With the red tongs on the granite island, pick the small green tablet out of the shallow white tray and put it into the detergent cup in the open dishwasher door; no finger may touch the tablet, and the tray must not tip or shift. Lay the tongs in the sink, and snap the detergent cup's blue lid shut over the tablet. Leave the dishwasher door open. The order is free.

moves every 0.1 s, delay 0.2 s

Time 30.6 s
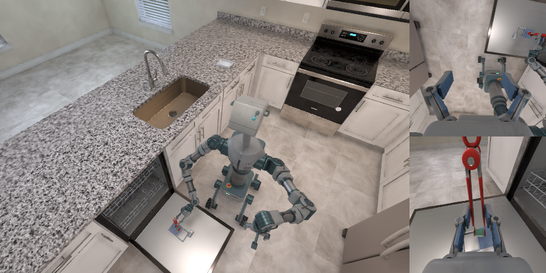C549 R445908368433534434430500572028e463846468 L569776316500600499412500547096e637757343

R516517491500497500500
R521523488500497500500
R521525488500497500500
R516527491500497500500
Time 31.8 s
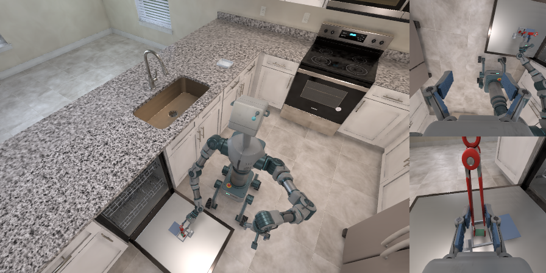C549 R455933361437534430426500567028e483857454 L570776317500600499412500547096e637757343

hold
R500498501500500500500
hold
hold
hold
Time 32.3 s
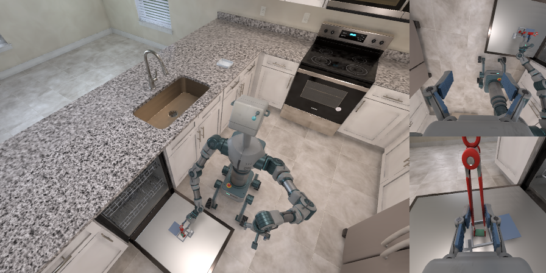C549 R455933361437534430426500567028e483857454 L570776317500600499412500547096e637757343

R500498501500500500510
R500498501500500500505
hold
hold
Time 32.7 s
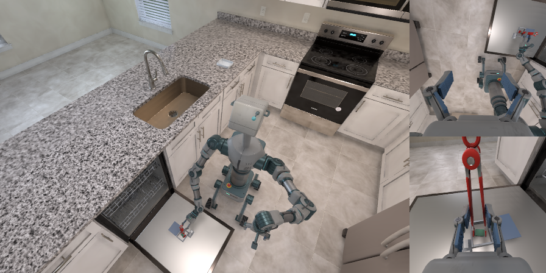C549 R455933361437534430426500567036e483857454 L570776317500600499412500547096e637757343

hold
hold
R500498500
R500491500
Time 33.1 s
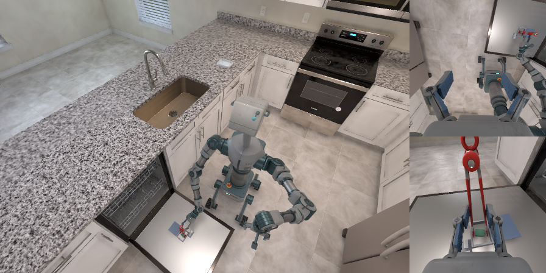C549 R455933361437534430426500567034e483857454 L570776317500600499412500547096e637757343

R501481501
R501470502500500500500
R500463501
R499456500500500500500
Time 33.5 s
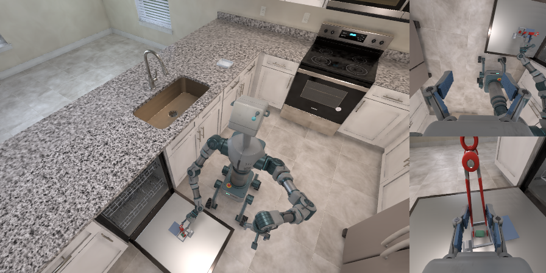C549 R455928362437534431426500567034e480856456 L570776317500600500412500547096e637757343

R499450500
R499446500e476482510
R500447500e478482507
R500456499
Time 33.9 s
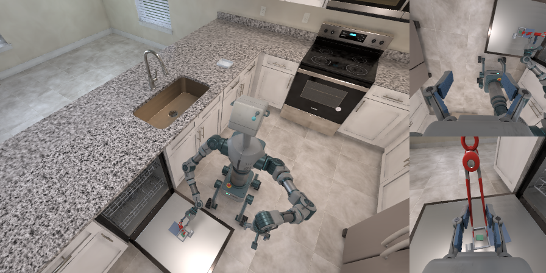C549 R455909362437535431426500567034e469850464 L570776317500600500412500547096e637757343

R500469500
R499481499
R499492500
hold
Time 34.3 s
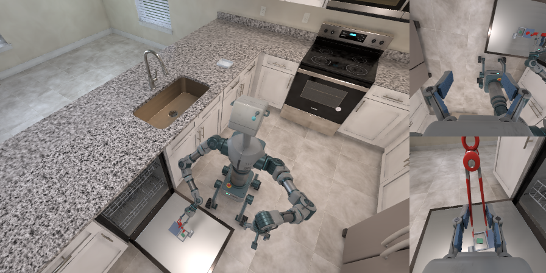C549 R455892362437535430426500567034e461844467 L570776317500600500412500547096e637757343

hold
R501498501
hold
R501497500 L501497501
R500492500e503498499 L501493502e497496501
R500485499e506494501 L501487502e497490503
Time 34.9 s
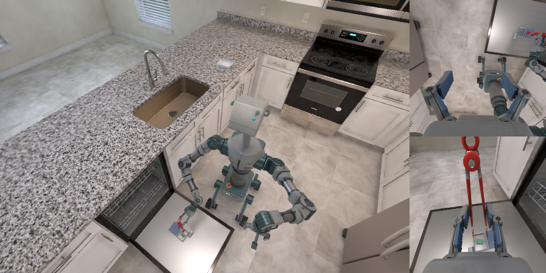C549 R455892361437534430426500567034e461843468 L570776317500600499412500547096e637757343

R500480500499500500500e508489502 L501481503e496484504
R500477500e509485502 L502477503499500500500e496481505
R500474500e508482502 L501474502e494479505
R500471501e506480502 L500472501e493477505
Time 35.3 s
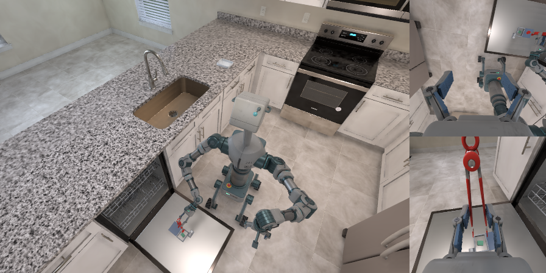C549 R455886361437534430426500567034e462840469 L570771317500600499412500547096e637752345

R500475501e506481501 L500476501e494479505
R501478501e507482500 L501478501e495481504
R501479501e507481500 L501479501e495481504
R500478501e506480499 L501479501e495480504
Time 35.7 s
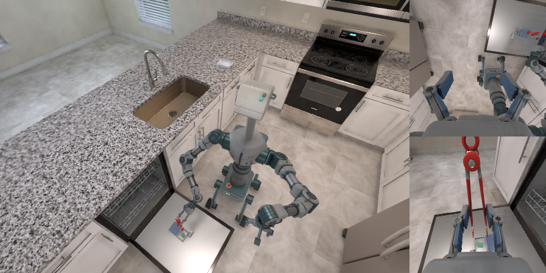C549 R455875361437533430426500567034e465832470 L570760317500600499412500547096e636742347

R500477501e506480499 L500478501e495480504
R501478501e506481500 L500478501e495480504
R501479501e506481499 L501479501e496481504
R501479501e506481499 L501480501e496481504
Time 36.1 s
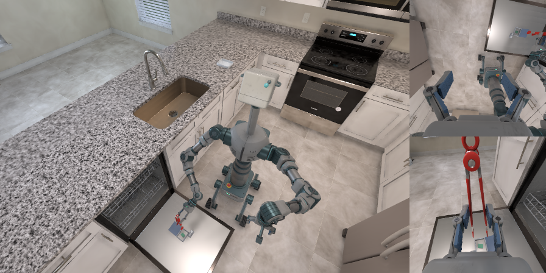C549 R455866361437533430426501567034e467823471 L570751317500600499412500547096e634733350

R501479501e506481499 L500480501e495480504
R500479501e505480499 L500479501e494480504
R500478501e505480499 L500478501e494481503
R501478501e505481499 L501478501e494481503
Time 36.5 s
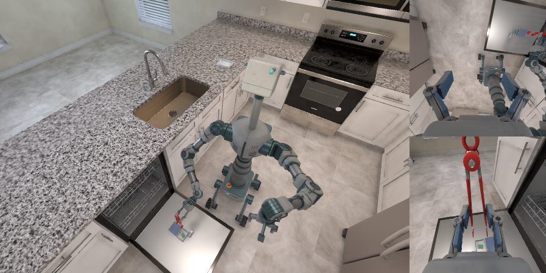C549 R455857361437533430426500567034e469814472 L570742317500600499412500547096e634723352

R501479501e505481499 L501480501e495481503
R501480502e506482499 L500481500500500500500e495481503
R501480501e506482500 L500480500e494480503
R501482501e507483499 L500482501e495482502
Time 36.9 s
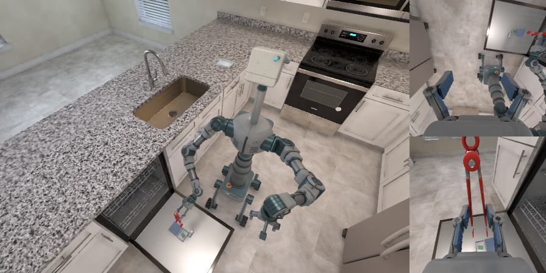C549 R455848361437533430426500567034e471805473 L570733317500600499412500547096e633715353

R500486502501500500500e508484498 L501487501500500500500e497485501
R500492502e507490499 L501492501e497490501
Re504498498 L501497501
hold
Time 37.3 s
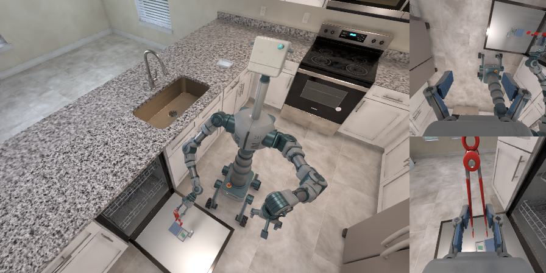C549 R455841361437534430426500567034e474798473 L570726317500600499412501547096e632706354

hold
hold
hold
R504484497498494500490
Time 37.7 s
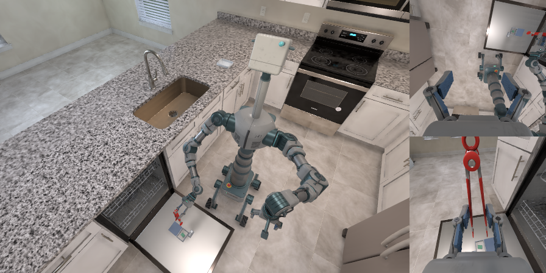C549 R455841361437534431426500567034e475797473 L570726316500600499412500547096e632706354

R507470493496487500490
R509456489495480500490 L500498501
R511444486494475500490
R513437484493472501490
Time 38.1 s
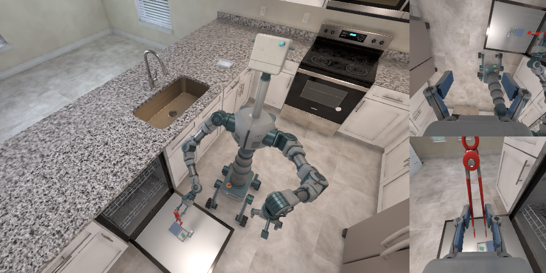C549 R457835360443532424420502560026e471795476 L570726316500600499412500547096e632706354

R514433483492469501491
R514432484492468501491
R514432486493469500500
R512431491493470500500
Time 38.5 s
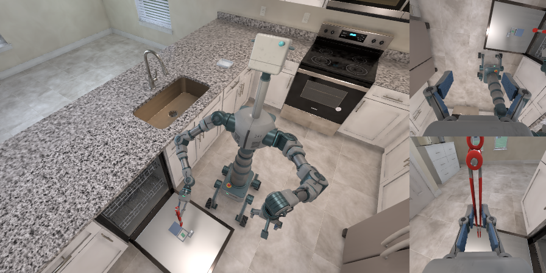C549 R462810353479524405403505523013e458780481 L569726316500600499412500547096e632706354

R508429498494470501500
R501431512496473501500
R493436526498478501500
R485447540500484502500
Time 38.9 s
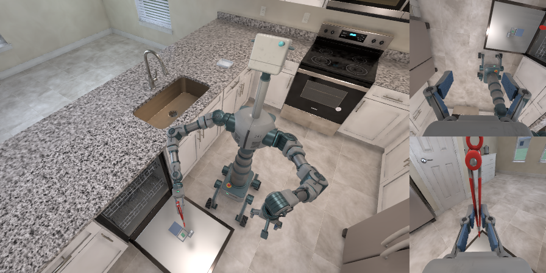C549 R468781349524514404403504477012e448759480 L569726316500600499412501547096e632706354

R479459550502491502500
R475471556504497502500
R472479559505501502500
R471484560506503502500
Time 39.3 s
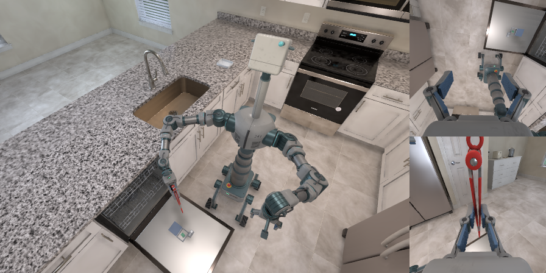C549 R462759365545515412411502454012e443741492 L569726316500600499412500547096e632706354

R471487561506505502500
R472488560506505502500
R471488561506505502500
R471488560506505503500
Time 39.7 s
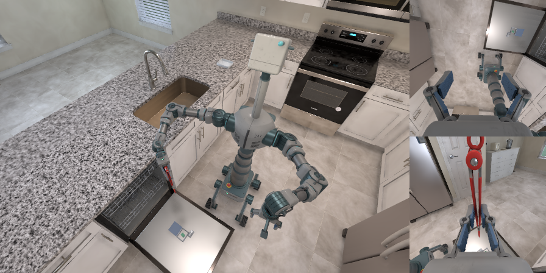C549 R449753391541525412409503459012e447734516 L569726317500600499412500547096e632706354

R471488560506506503500
R471488560506506502500
R471488561506505502500e521498530
R471488561507505502500e520501526
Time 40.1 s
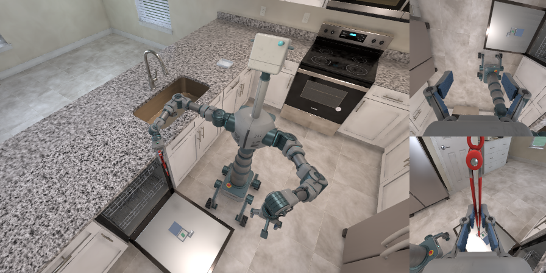C549 R437749417532534412406503467012e456731537 L569726317500600499412500547096e632706354

R471489561507506502500e518497521
R473491562508506503500e517493518 L502499501
R475493564509506502500e515494515
R478496565511506502500e514492513
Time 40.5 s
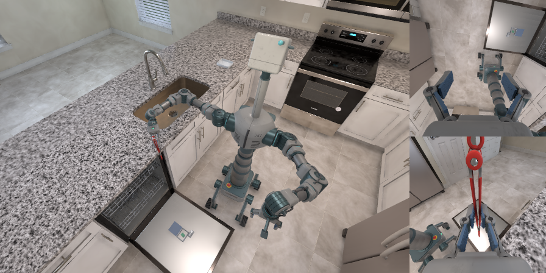C549 R424745444524544413403503475012e466729549 L569726317500600499412500547096e632706354

R480500566514507502500e513489511
R484505567517507501500e513488510
R488509567520507500500e512486508
R492513568522508500500
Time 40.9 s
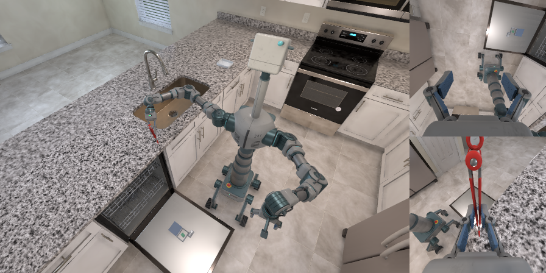C549 R414744472514559420401503485012e474726556 L569726317500600499412501547096e632706354

R496516568524508499500
R501519567526508499500
R504522566528508498500
R506525567530508498500
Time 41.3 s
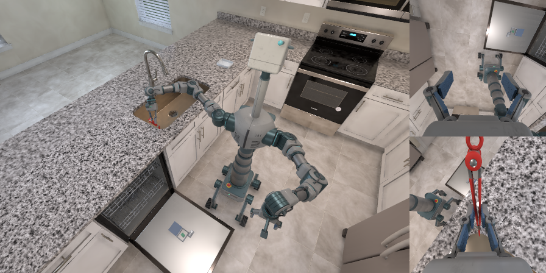C549 R410750502507581442400507497012e481718560 L569726317500600499412501547096e632706354

R507526567531508498500e508480499
R508526566530508498500e505483497
R508526566530508498500e502483495
R508528565529508498500e497486493
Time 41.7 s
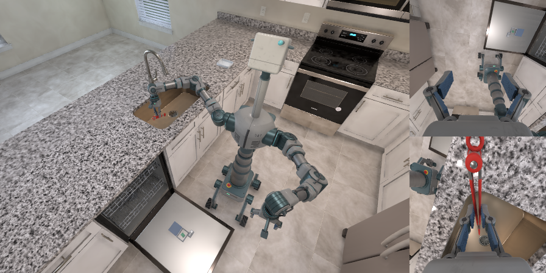C549 R412761530505598480401508512012e486709562 L569726317500600499412501547096e632706354

R507531560527507498500e492492492
R506540547522506498500e487501492
R505548534517504499500e483510493
R503553520510502500500
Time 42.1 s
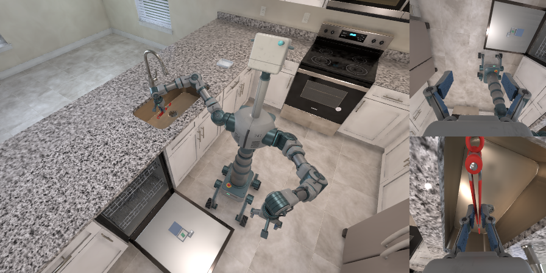C549 R415775557509597520404504526012e487704560 L569726317500600499412500547096e632706354

R502556508504501501500
R502556502
R501556501501500501500e478525490
R501555500e476529488
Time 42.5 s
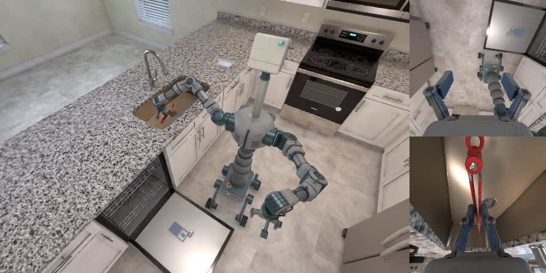C549 R416799566512593535405501531012e479710557 L569726317500600499412501547096e632706354

R501554500e476529485
R501550500e477528483
R500542500
R500531500
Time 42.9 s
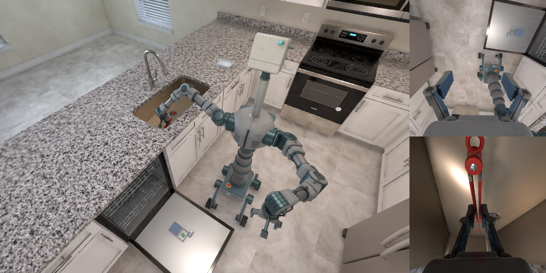C549 R416824566512593535405501531012e470721552 L569726317500600499412501547096e632706354

R501520500
R501513500
R501510500
R501506500
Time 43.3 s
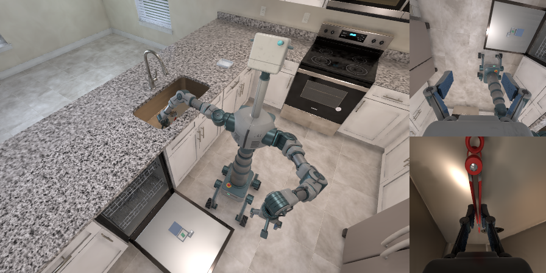C549 R416840566512593535405501531012e463729545 L569726317500600499412501547096e632706354

R501505500500499500540
R501504499500500500540
R501504499500500500540
R500500501500500500540
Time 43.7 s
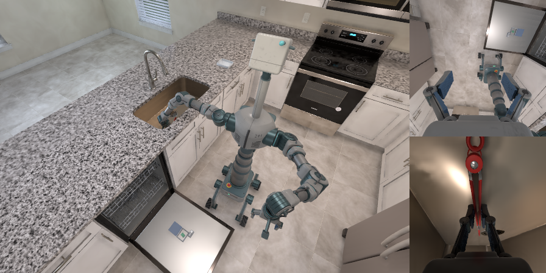C549 R416842566511593536405500531013e461731543 L570726316500600499412500547096e632706354

R502498500500500500525
hold
hold
hold
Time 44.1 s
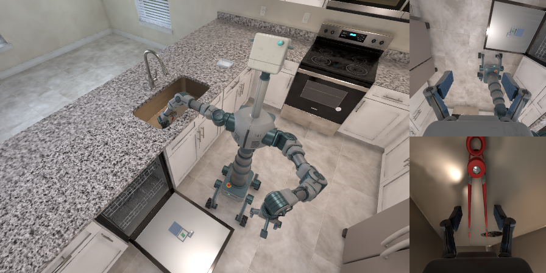C549 R416844566512593536405500531066e460731543 L569726317500600499412501547096e632706354

hold
hold
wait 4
R501486500
R501471500
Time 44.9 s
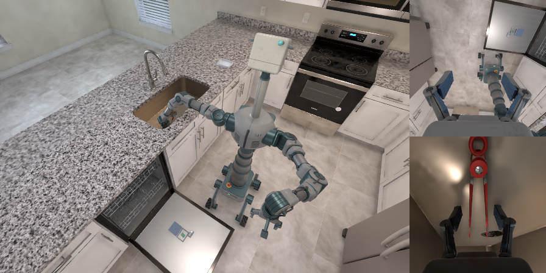C549 R416844566511593536405500531066e461731543 L569726317500600499412501547096e632706354

R502455501
R503443500499500499500
R502436501
R501434501e524473515
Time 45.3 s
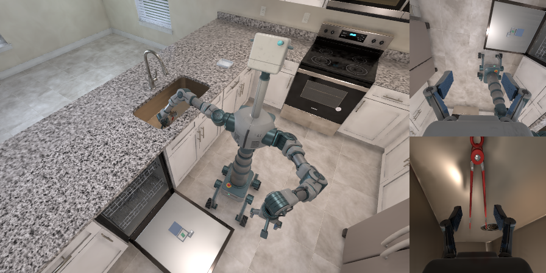C549 R416833566511593536405499531066e466725549 L569726317500600499412501547096e632706354

R501432500e523474512
R502432497499499499500e521475509
R505434489496496498500e521476507
R508438479492492497500e520480506
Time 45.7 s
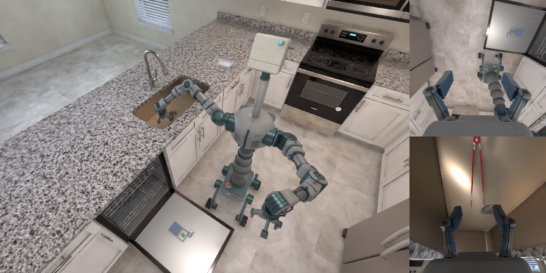C549 R416804566511593535405500530066e477711556 L569726317500600499412501547096e632706354

R512445466488488496500e519485506
R515452455484484494500
R517460448481481493500
R519466443479479493500
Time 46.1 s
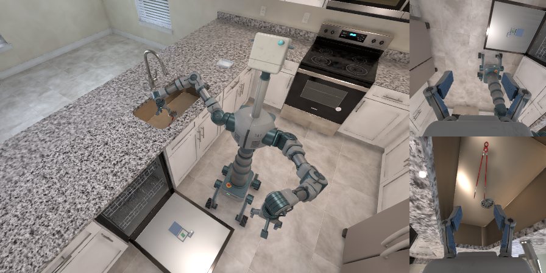C549 R419777557510596526402505519066e488702560 L569726317500600499412501547096e632706354

R520469441478478493500
R520469439477478493500
R520469439478478492500
R520470439478478492497e483518497
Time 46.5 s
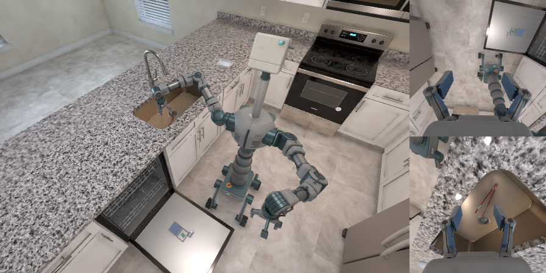C549 R426762533515599502402515485066e492701562 L569726317500600499412501547096e632706354

R520473438478480493500
R520477437478482493495
R519482435479485493500
R518487433480488494494
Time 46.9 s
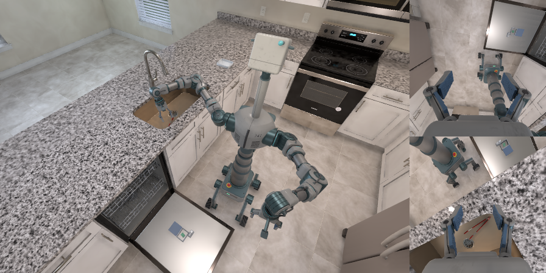C549 R434750506528593478414514450063e486707561 L569726317500600499412501547096e632706354

R517493432482492494500
R516499433483496494493
R514506433484500494500
R512511434486503494492
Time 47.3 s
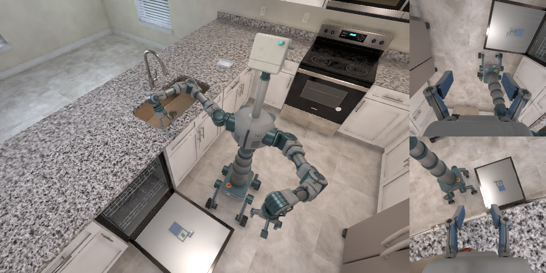C549 R441745478541582460426504433055e474715555 L569726317500600499412501547096e632706354

R510517435488506494500
R509522436490509494490
R509524437490510495500
R508525439491511495490
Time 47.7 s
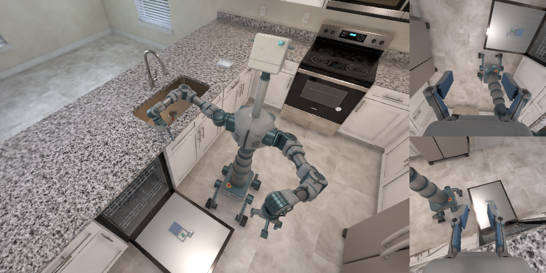C549 R445750449546568443424497435040e464721546 L569726317500600499412501547096e632706354

R507527439491512495500
R507528439491512495491
R507531442492512495500
R507536444493514495494
